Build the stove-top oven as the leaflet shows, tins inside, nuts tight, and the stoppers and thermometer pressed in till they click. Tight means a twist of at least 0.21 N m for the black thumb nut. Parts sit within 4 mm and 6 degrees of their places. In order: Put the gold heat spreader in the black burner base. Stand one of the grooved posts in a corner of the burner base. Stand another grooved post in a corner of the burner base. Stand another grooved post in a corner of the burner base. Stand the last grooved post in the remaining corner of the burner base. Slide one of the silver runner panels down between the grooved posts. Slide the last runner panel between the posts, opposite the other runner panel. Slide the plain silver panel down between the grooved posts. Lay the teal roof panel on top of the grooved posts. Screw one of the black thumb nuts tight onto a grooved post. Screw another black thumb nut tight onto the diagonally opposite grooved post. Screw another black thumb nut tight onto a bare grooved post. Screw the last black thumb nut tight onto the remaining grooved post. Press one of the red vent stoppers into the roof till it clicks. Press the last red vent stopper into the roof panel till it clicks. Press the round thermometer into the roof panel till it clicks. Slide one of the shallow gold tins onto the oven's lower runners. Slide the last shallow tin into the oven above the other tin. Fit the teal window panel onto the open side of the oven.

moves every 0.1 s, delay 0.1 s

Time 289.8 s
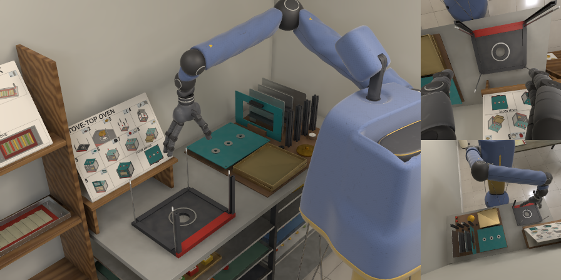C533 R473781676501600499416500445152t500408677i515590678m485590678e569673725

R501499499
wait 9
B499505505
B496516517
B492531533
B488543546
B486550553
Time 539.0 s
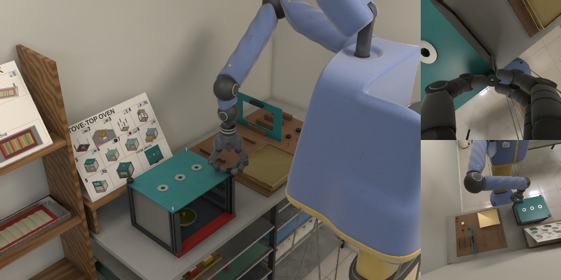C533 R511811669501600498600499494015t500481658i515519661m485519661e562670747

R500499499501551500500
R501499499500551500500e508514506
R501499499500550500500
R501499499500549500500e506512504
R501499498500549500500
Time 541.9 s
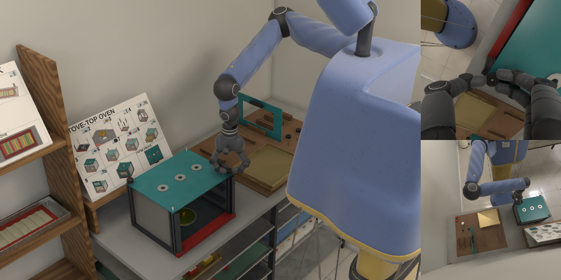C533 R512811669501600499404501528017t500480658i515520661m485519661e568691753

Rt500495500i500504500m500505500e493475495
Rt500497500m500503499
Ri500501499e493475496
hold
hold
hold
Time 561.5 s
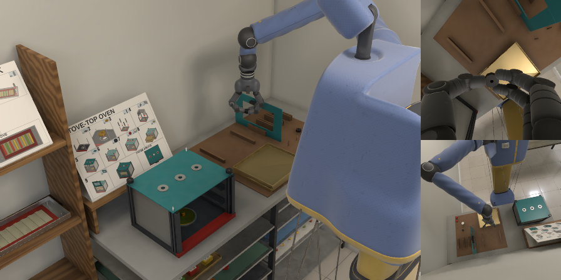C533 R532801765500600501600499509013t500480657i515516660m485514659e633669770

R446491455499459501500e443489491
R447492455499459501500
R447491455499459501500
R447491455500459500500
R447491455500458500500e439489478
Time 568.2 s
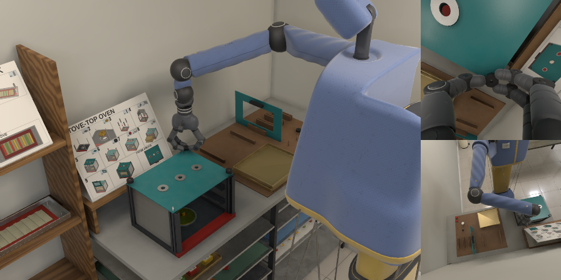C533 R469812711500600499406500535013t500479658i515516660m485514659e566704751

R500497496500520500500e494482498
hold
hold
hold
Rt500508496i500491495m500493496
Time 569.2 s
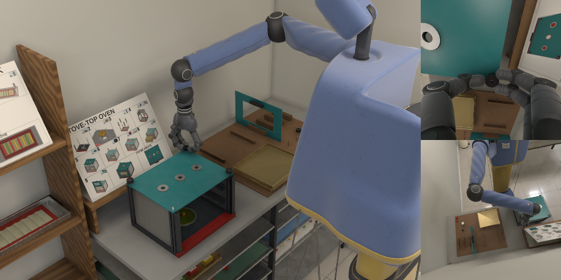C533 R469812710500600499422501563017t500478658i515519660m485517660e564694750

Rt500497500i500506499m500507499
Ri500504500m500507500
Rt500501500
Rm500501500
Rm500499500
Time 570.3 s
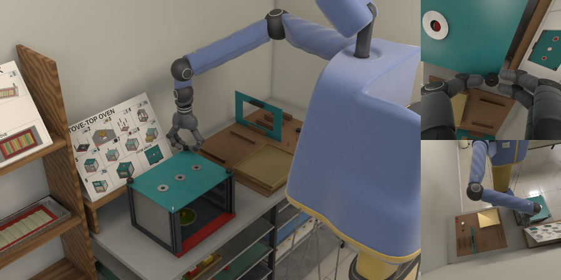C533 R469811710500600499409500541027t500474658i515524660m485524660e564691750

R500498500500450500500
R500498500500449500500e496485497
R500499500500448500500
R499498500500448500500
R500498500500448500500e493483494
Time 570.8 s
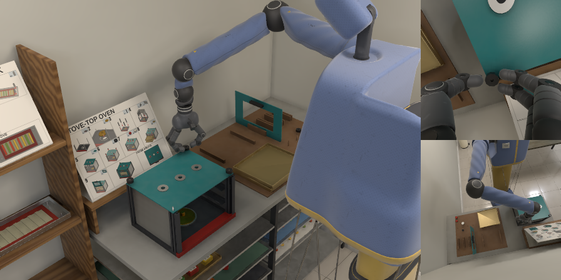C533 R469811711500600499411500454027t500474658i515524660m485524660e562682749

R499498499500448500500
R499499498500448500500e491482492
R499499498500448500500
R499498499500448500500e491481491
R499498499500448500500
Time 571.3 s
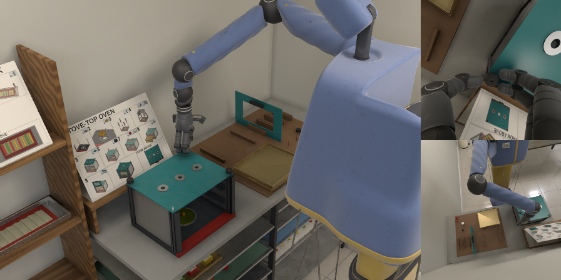C533 R468811711501600499485499401027t500474658i515524660m485524660e558672745

R499498498500449500500
R500499498500448500500e491481489
R499498498500447500500
R499498498500446500500
R499498498500446500500e488481485
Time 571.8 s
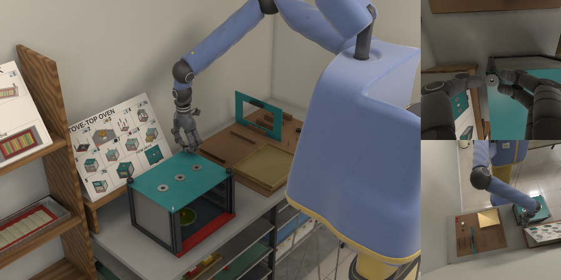C533 R468811711501600499572499430027t500474658i515524660m485524660e553661739

R500499498500446500500
R500498497500446500500e488480483
R500499497500446500500
R501498497499446500500e487481481
R501498497499446500500
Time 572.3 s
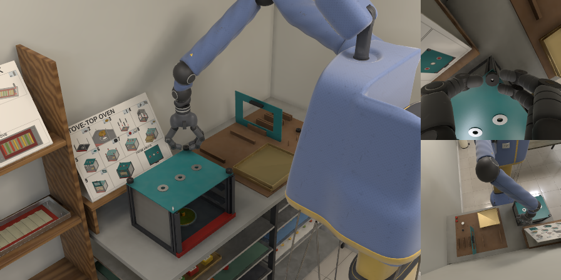C533 R467811710501600500598499521027t500474658i515524660m485524660e547650730

R501499498500447501500
R501500498500448501500
R501500498500450500500e492493488
R501499498500455500500e502507505
R501500498500463500500e509520519
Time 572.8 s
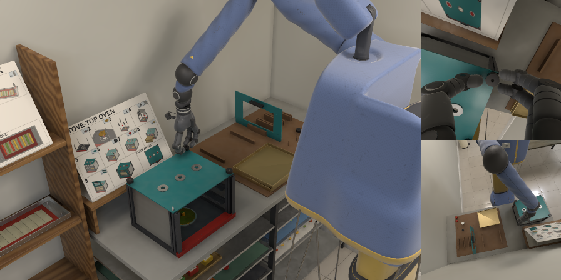C533 R468811710501600500540500592027t500474658i515524660m485524660e542641721

R502500500500479500500
R501499500500492500500
R500499498
hold
hold
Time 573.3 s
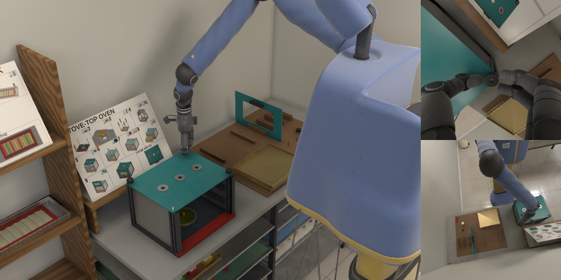C533 R468811710500600500505500600027t500474658i515524660m485524660e545645726

hold
R501500499
hold
hold
hold
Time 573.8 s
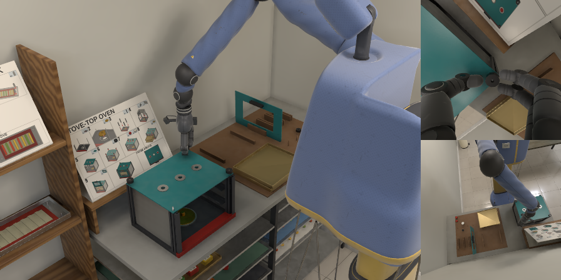C533 R468812710500600500506500600027t500474658i515524660m485524660e545645726

Rt500505500i500495500m500496500
Rt500500501i500499500m500500501
Rt500505498i500496498m500496499
Rt500502500i500496500m500496500
Rt500504500m500495500
Ri500501501m500496501
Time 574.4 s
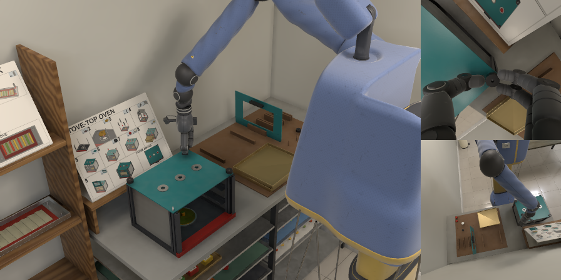C533 R468812710500600500506500600020t500478657i515521659m485521659e545645726

Rt500498500m500499500
Rt500505497i500494497m500495497
Rt500511494i500488495m500490495
Ri500489496
R500499498500504500500e502511507
R500499498500516500500t500511495i500489495m500490495e507519515
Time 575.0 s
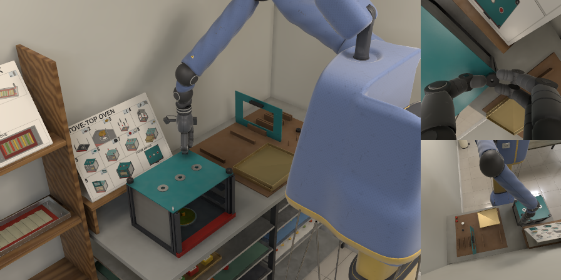C533 R468812710500600500506500600016t500480657i515519660m485518660e545645726

R499499498500531500500t500511494i500488494m500489494
R499499498500543500500t500513492i500487493m500488493
R499499499500551500500t500516491i500484492m500485492
R499499499500554500500
R499499499500554500500e509525515
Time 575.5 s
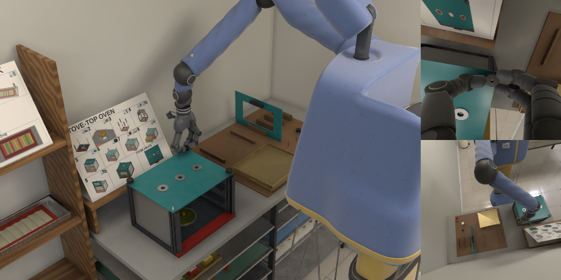C533 R468812710501600500567499574015t500481657i515519660m485518660e549654734

R499499499500554500500
R499499500500554501500
R500499500500554501500e509525513
R500499500500554500500
R500499500500554500500
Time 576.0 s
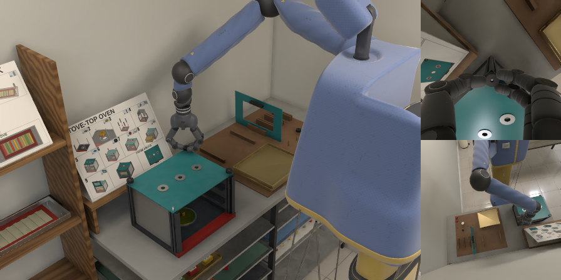C533 R468812710501600499599499486015t500481658i515519660m485518660e555665741

R501499500500554500500
R501499500501553500500e508523509
R501499500501552500500
R502499499501551500500e507520507
R502499499500551501500
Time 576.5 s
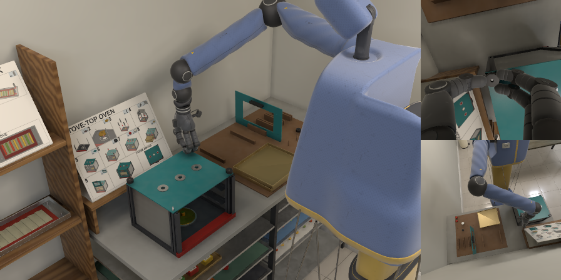C533 R468812711501600499545498411015t500481658i515519660m485518660e559677746

R502499499500551501500e508518506
R502499499500552500500
R502498498501552499500
R502499498501551500500
R501499497501551500500e503518502
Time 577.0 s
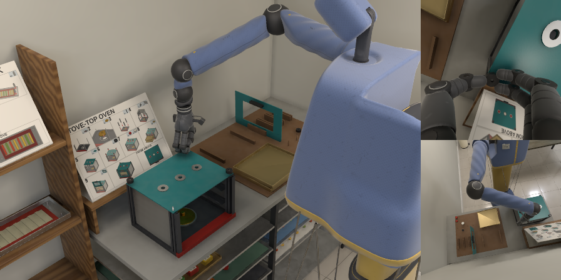C533 R469812711501600499455499410015t500481658i515519660m485518660e563687749

R501499497500551500500
R501499497500551500500
R501498496501551500500e500517500
R500498496501551499500e498514498
R500498496500551499500e498514498
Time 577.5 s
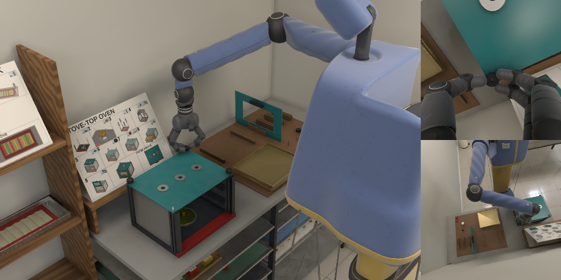C533 R469812711500600499402500482015t500481658i515519660m485518660e565695751

R500498496500551500500e500516499
R500498496500550500500e499509499
R499498496500544500500e495491498
R499498496500535500500e493476497
R499498497500519500500e493482497
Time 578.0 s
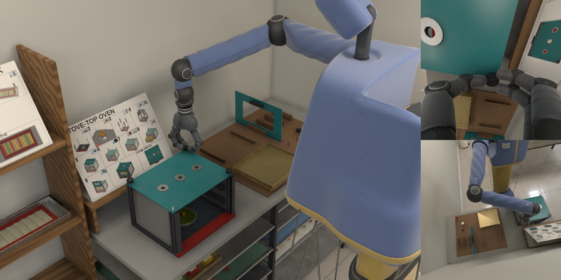C533 R469812710500600500422500563015t500481658i515519660m485518660e565698751

hold
hold
hold
Rt500510494i500489494m500490494
Rt500502499i500497499m500497499e497498499
Rt500499500i500501500m500501500e496494499
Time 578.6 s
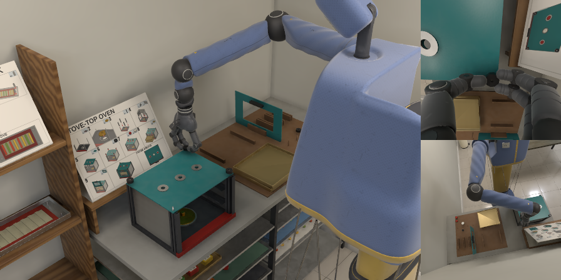C533 R469812710500600500429500571015t500481658i515519660m485518660e564693750

Rt500498500i500503500m500503500
Rt500497500i500504500m500504500
Rt500495500i500505500m500505500
Ri500503500m500505500
Rm500503500
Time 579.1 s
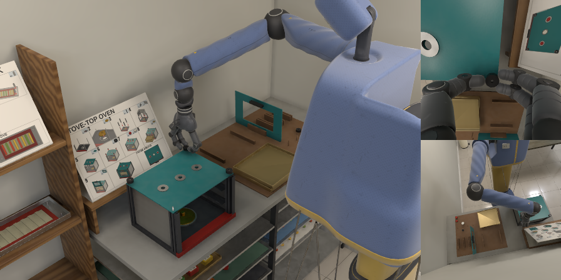C533 R469812710500600500429500570023t500477658i515523661m485522661e564691750

Rt500499501
hold
Rm500499499
R500498498e497494499
R500498498500496500500e497489499
R500497499500483500500e497488498
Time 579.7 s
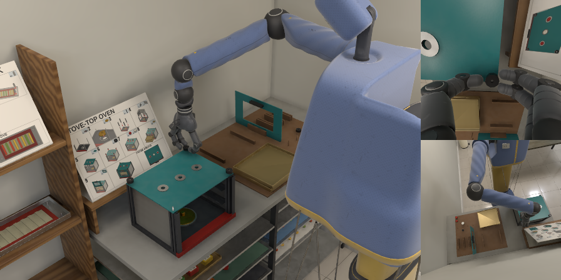C533 R469812710500600499429500570027t500474659i515524661m485524660e563691750

R501498499500468500500
R501496499500457500500
R501497500500452500500e496484497
R501499500500449500500
R500498500500449500500e493481494
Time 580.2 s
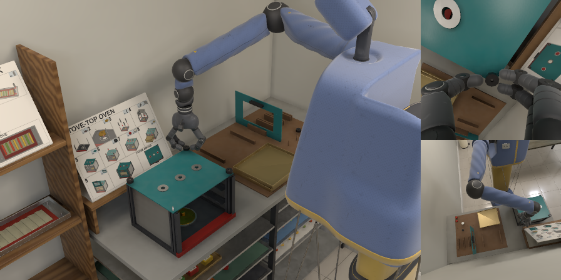C533 R469811710500600499402500520027t500474659i515525661m485524660e562683749

R500499499500451500500e495492496
R500498499500454500500
R500499500500456500500
R500499500500453500500
R499499499500450500500e490484491
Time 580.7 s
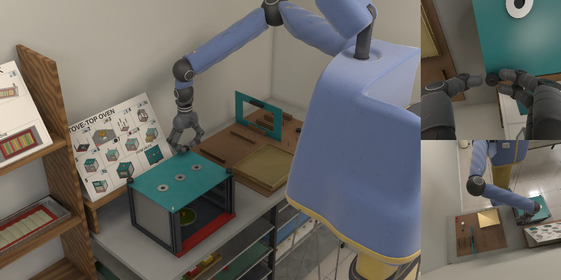C533 R469811711500600499422499438027t500474659i515525661m485524660e560676747

R499498499500449500500
R499498499500449500500e491479490
R499498498500448500500
R499498498500447500500
R499498499500447500500e490482488
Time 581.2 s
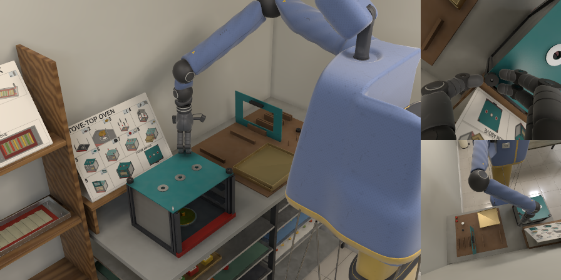C533 R468811711501600499502499400027t500474659i515525661m485524660e556666742

R499499499500447500500
R499498498500446501500e488480485
R499499497500446501500
R500498498500446500500e487479482
R500499497500445500500
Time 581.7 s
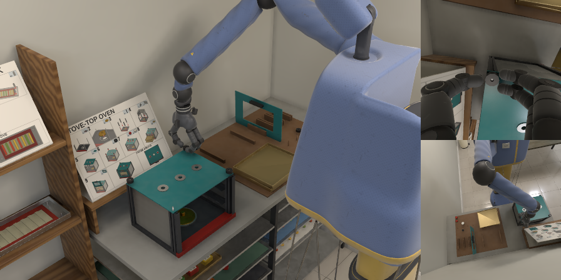C533 R468811711501600499584499446027t500474659i515525661m485524660e550654735

R500498497500444500500
R500498497500444500500e486482479
R501498498500445500500
R501498498500448500500
R501499498500450500500e492493488
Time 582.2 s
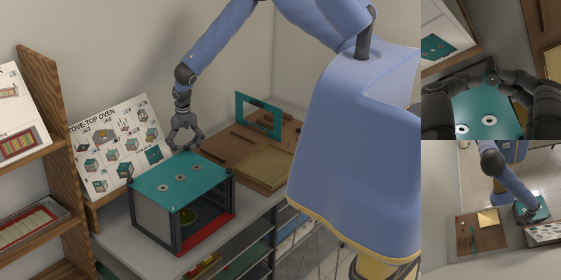C533 R468811710501600500591499542027t500474659i515525661m485524660e543643724

R501499498499451500500e496500496
R502501498499452500500e500505503
R501501498500456501500e504510510
R501501498500462501500e507516515
R501500498500476500500e505514512
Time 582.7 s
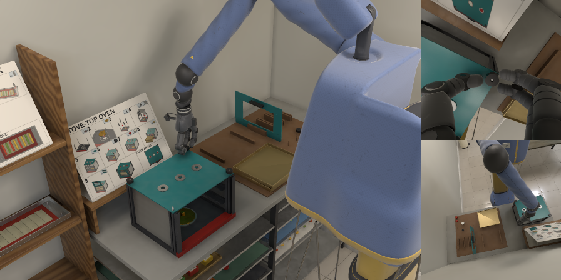C533 R468811710501600500527500596027t500474659i515525661m485524660e542641722

hold
hold
hold
hold
hold
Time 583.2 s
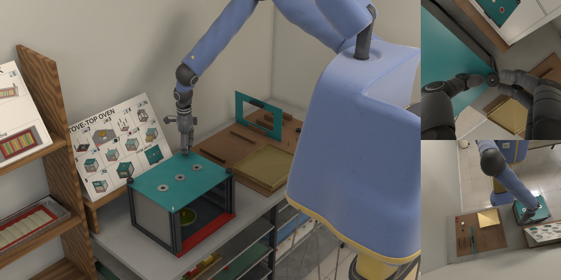C533 R468812710500600500506500600027t500474659i515525661m485524660e544644725

Rt500505500i500494500m500495501e500506503
Re502509506
Rm500495500
R500499498t500503500i500500499m500494500
Rt500498499i500499499m500498499
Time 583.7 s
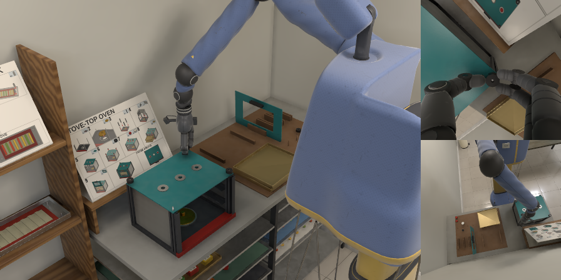C533 R468812710500600499506500600019t500479659i515520661m485520661e545645726

Rt500504497i500493497m500495497
Rt500511493i500488494m500490494
Rt500517490i500483491m500485491
R500498498500506500500m500485492
R500497498501520500500t500513493i500486493m500486493
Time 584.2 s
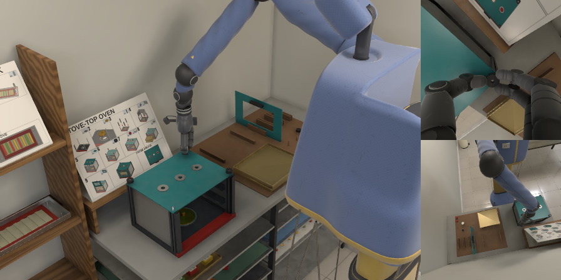C533 R468812710501600499507501600014t500481657i515518660m485518660e545645726

R500497498501535500500t500512494i500487494m500487494
R499497498500546500500t500514493i500485493m500485493
R499497499500552500500t500516491i500484492m500484492
R499498499501554500500
R499498499501554500500
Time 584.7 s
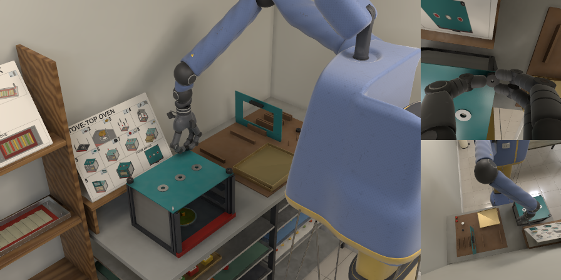C533 R468812710501600499571500571013t500481657i515517660m485517660e549653733

R500498499501554499500t500515492i500485492m500485492
R500498499500554499500e507524512
R500498499500554500500t500514492i500486492m500486492
R501498499501554500500
R501498499501554499500m500487492e506523509
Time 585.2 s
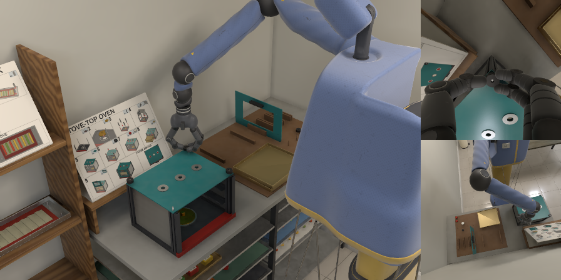C533 R468812711500600499598500481013t500481657i515517660m485517660e555665741

R501498499500554499500t500513493i500487493m500487493
R501498498500553500500
R501498498500552500500e506522507
R501498498499551500500
R501498498499551499500
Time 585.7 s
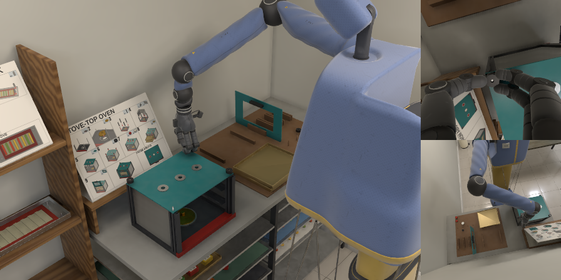C533 R468812711500600499541499409013t500481657i515517660m485517660e559676746

R501497498500551499500e506520506
R501497497500551500500
R501497497500552500500e505519504
R501497497500552500500
R501497496500551500500m500488493e503518503
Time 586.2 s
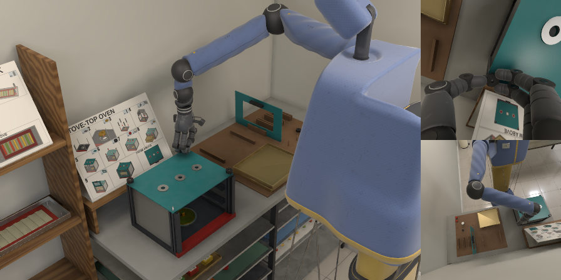C533 R469812711501600499451500413013t500481657i515517660m485517660e562686749

R501497496500551500500
R501497496500551501500e504518503
R500497496500551501500e504516502
R500497496500551501500e502516501
R499497496500551500500e503516500
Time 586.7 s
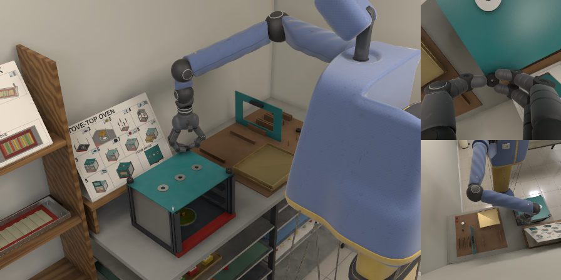C533 R469812711501600500401500486013t500481657i515517661m485517661e564694751

R499497496500552501500e501515500
R499497496500548501500e500504500
R499497496500542501500e497485499
R499497496500530500500e494479497
R499497497500515500500e495487498
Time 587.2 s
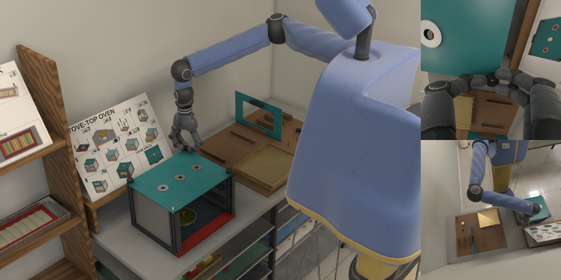C533 R469812710500600499424501565013t500481657i515517660m485517661e565696751

hold
hold
hold
Rt500506497i500493497m500493497
Rt500501500i500499500m500499500e497493499
Rt500498500i500501500m500501500
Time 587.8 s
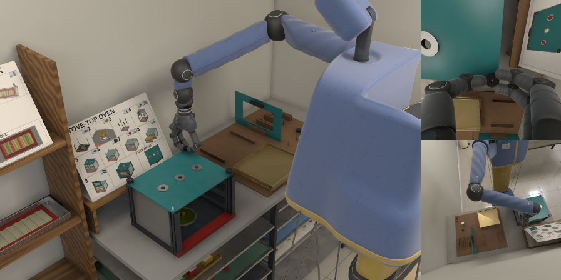C533 R469812710501600499429501571013t500481657i515517661m485517661e564693750

Rt500497500i500503500m500503500
Rt500496499i500503499m500503499
Rt500495500i500505499m500506499
Rt500497501m500506499
hold
